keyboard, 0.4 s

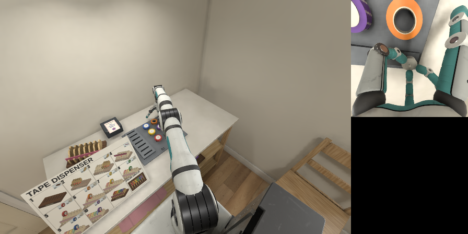R -123 789 874, -2 100 6, 6 -6 100, 29, tips 0 -22 131, 106 -35 135, 14 18 132, -14 18 132, -106 -34 135. Base. Camera 1599, 0 68 73, 100 0 0

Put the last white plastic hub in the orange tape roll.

> a8 r35 s13 k1 q1 x4 index -4 2 3 little 9 3 5
